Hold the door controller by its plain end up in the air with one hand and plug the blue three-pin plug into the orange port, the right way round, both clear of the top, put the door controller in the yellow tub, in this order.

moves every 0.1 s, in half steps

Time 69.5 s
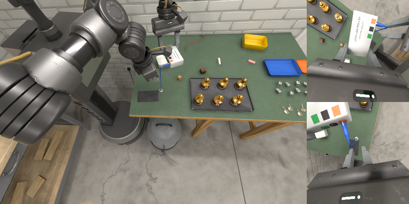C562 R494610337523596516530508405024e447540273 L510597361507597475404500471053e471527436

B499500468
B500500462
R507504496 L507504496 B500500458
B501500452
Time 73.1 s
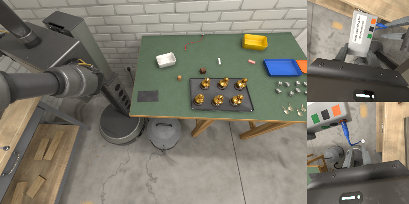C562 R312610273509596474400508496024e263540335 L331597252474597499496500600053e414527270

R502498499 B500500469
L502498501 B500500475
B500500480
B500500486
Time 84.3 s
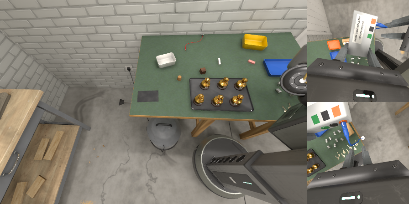C562 R753610324503596528592508462024e771540246 L744597352524597490461500408053e662527370

hold
hold
hold
hold
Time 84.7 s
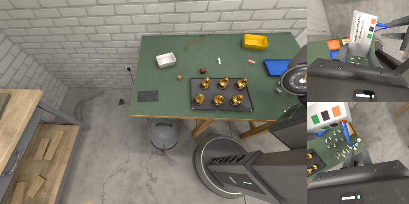C562 R753610324503596528592508462024e771540246 L744597352524597490461500408053e662527370

hold
hold
hold
hold
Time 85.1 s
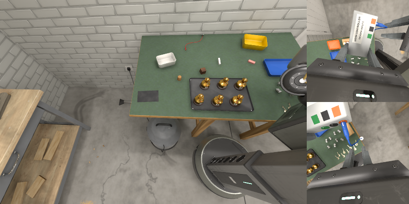C562 R753610324503596528592508462024e771540246 L744597352524597490461500408053e662527370

hold
hold
hold
hold
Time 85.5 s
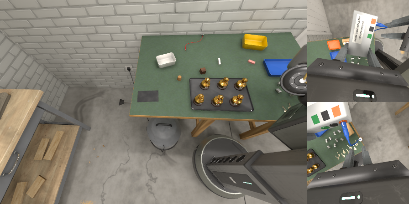C562 R753610324503596528592508462024e771540246 L744597352524597490461500408053e662527370

hold
hold
hold
hold
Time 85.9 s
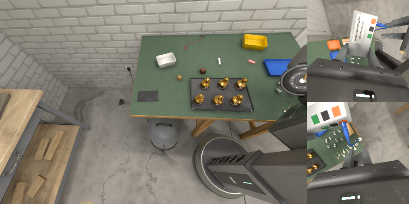C562 R753610324503596528592508462024e771540246 L744597352524597490461500408053e662527370

hold
hold
hold
hold
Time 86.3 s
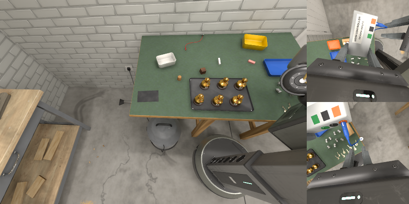C562 R753610324503596528592508462024e771540246 L744597352524597490461500408053e662527370

hold
hold
L484502520
L465508544500498500500
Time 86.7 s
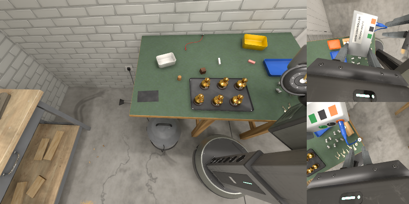C562 R753610324503596528592508462024e771540246 L743598354524597490461500408053e662527370

L447512570500496500500
L435514583500496500500
L431514589500494500500
L432516587
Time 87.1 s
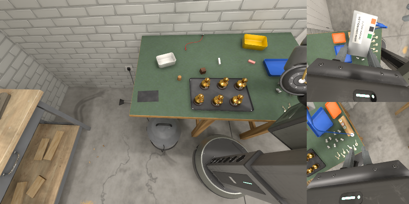C562 R753610324503596528592508462024e771540246 L731601370524597491464500407053e650529380

L434516587500494500500e436526550
L434516587e438530551
L432516587500496500500e440538552
L431516589500496500500e442536544
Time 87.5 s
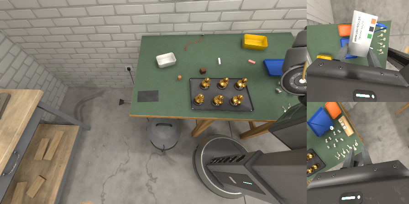C562 R753610324503596528592508462024e771540246 L718604387525597491467500406053e638535390

L431516589500494500500e443540540
L434514587500494500500e447538535
L432516587
L431516589500496500500
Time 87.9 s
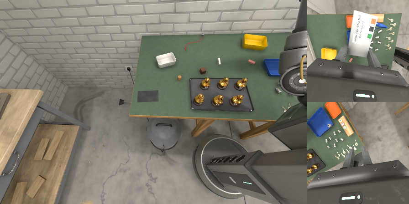C562 R753610324503596528592508462024e771540246 L705607405525597492470500405053e627543398

L431516589502494501500
L433516589502494501500
L433516589500494500500
L433516589500494500500
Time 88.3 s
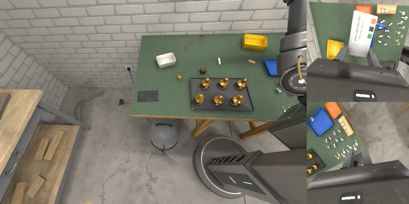C562 R753610324503596528592508462024e771540246 L692611423525596492473499404053e619548401

L433514589
L431514589502496501500e484508504
L433514589502496501500e493506504
L434518587502494501500
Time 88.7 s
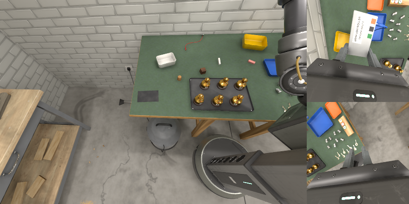C562 R753610324503596528592508462024e771540246 L679614441525597493476500403053e615550402

L437530582500494500500
L444546574
L462572554
L481594532502498501500
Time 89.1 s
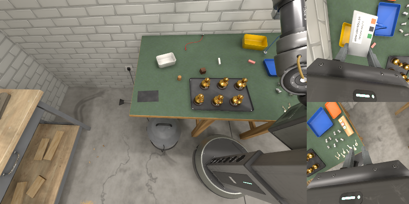C562 R753610324503596528592508462024e771540246 L670625454525597494478499402053e616556406

L495606517e481574532
L502606515e489582532
L506606524e503578528
L507604533e520574526
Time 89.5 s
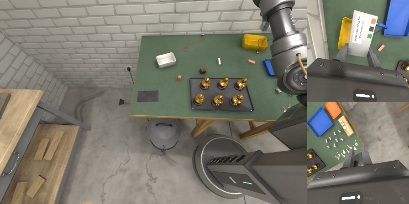C562 R753610324503596528592508462024e771540246 L670646458525597494479500402053e614571412

L509598536e529568523
L507590535e536562519
L506570529e528550512
L505550520e527534508
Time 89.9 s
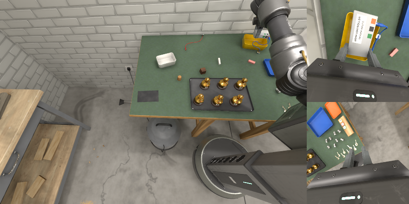C562 R753610324503596528592508462024e771540246 L671663464525597494479500402053e621583415

L504526509
hold
hold
L500498500
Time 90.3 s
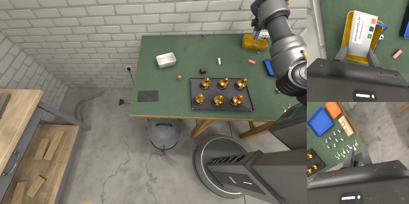C562 R753610324503596528592508462024e771540246 L672665465525597495479500402053e622585416

hold
hold
L491510502500498500500
L485522502500496500500
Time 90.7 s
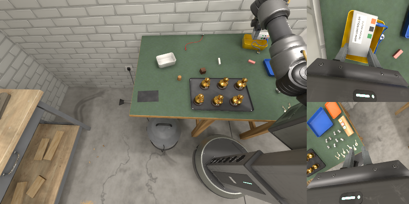C562 R753610324503596528592508462024e771540246 L671667465525597495480500402053e622586416

L485540502498494499500e491530504
L491552502e492538506
L496556501
L498548499
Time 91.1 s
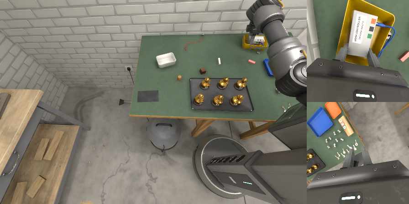C562 R753610324503596528592508462024e771540246 L669676466526596494482499402053e621592417

L500534500
L500522500
hold
hold
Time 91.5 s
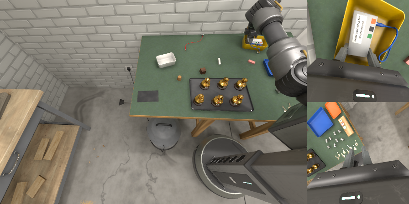C562 R753610324503596528592508462024e771540246 L669681466526597495482499402053e622595417

hold
L500500500500500500510
hold
hold
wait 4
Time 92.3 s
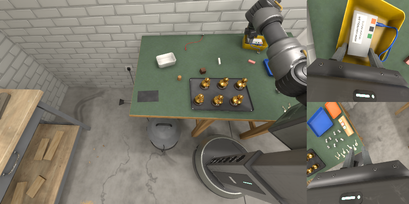C562 R753610324503596528592508462024e771540246 L669681466526597495482499402063e622595417

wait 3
L501496498
L498478499
L498456499
L496430501
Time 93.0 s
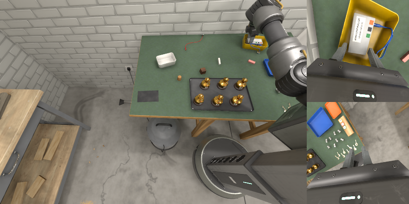C562 R753610324503596528592508462024e771540246 L669675466526597495482499402063e621593417

L496414499
L494412500
L494420498
L496438499
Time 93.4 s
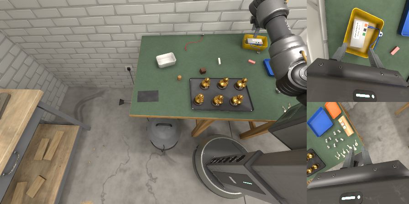C562 R753610324503596528592508462024e771540246 L668659466526596495482500402063e620584416

L498454499
L498476499
L500490500
hold
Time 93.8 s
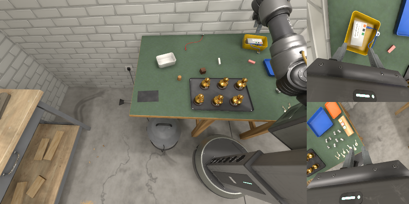C562 R753610324503596528592508462024e771540246 L668654466526597495482499402063e621581415

hold
hold
hold
hold
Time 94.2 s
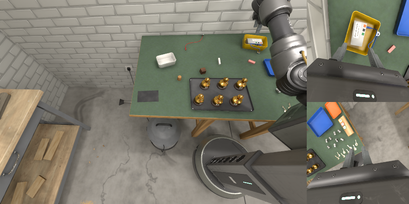C562 R753610324503596528592508462024e771540246 L668654466525597495482499402063e621581415

hold
hold
hold
hold
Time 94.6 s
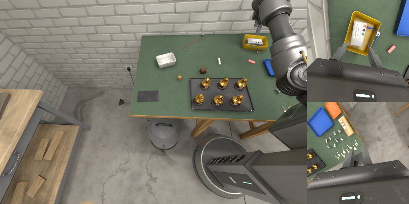C562 R753610324503596528592508462024e771540246 L668654466526597495482499402063e621581415

done
